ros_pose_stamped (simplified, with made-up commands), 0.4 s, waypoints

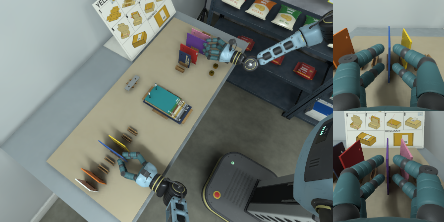R 594 -349 921, 100 -1 -9, -1 -100 0, 13, tips 19 -14 131, 19 15 131, -19 15 131, -19 -15 131. L 597 293 921, 100 -1 -9, -1 -100 0, 12, tips 19 14 131, 19 -14 131, -19 -15 131, -19 14 131. Base. Camera 386 323 1674, 23 -34 -91, -84 -54 -1
right_pose: {position: {x: 0.5943, y: -0.3487, z: 0.9210}, orientation: {x: 0.737, y: -0.007, z: 0.676, w: 0.004}}
right_gripper: {position: 0.0129}
right_thumb: {thumb_x: 0.0187, thumb_y: -0.0144, thumb_z: 0.1309}
right_index: {index_x: 0.0186, index_y: 0.0147, index_z: 0.1313}
right_middle: {middle_x: -0.0186, middle_y: 0.0146, middle_z: 0.1310}
right_ring: {ring_x: -0.0186, ring_y: -0.0145, ring_z: 0.1307}
left_pose: {position: {x: 0.5971, y: 0.2933, z: 0.9213}, orientation: {x: 0.738, y: -0.005, z: 0.675, w: 0.004}}
left_gripper: {position: 0.0123}
left_thumb: {thumb_x: 0.0186, thumb_y: 0.0141, thumb_z: 0.1313}
left_index: {index_x: 0.0186, index_y: -0.0144, index_z: 0.1309}
left_middle: {middle_x: -0.0186, middle_y: -0.0147, middle_z: 0.1309}
left_ring: {ring_x: -0.0186, ring_y: 0.0145, ring_z: 0.1308}
base: {forward: 0.0000, left: 0.0000, turn_left: 0.000}

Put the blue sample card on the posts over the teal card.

right_pose: {position: {x: 0.5942, y: -0.3486, z: 0.9211}, orientation: {x: 0.736, y: -0.008, z: 0.677, w: 0.003}}
right_gripper: {position: 0.0135}
right_thumb: {thumb_x: 0.0187, thumb_y: -0.0149, thumb_z: 0.1310}
right_index: {index_x: 0.0186, index_y: 0.0149, index_z: 0.1309}
right_middle: {middle_x: -0.0186, middle_y: 0.0155, middle_z: 0.1310}
right_ring: {ring_x: -0.0186, ring_y: -0.0152, ring_z: 0.1306}
left_pose: {position: {x: 0.5968, y: 0.2923, z: 0.9205}, orientation: {x: 0.736, y: -0.003, z: 0.677, w: 0.005}}
left_gripper: {position: 0.0016}
left_thumb: {thumb_x: 0.0186, thumb_y: 0.0081, thumb_z: 0.1313}
left_index: {index_x: 0.0186, index_y: -0.0094, index_z: 0.1309}
left_middle: {middle_x: -0.0186, middle_y: -0.0097, middle_z: 0.1309}
left_ring: {ring_x: -0.0186, ring_y: 0.0105, ring_z: 0.1308}
base: {forward: 0.0001, left: -0.0001, turn_left: 0.000}
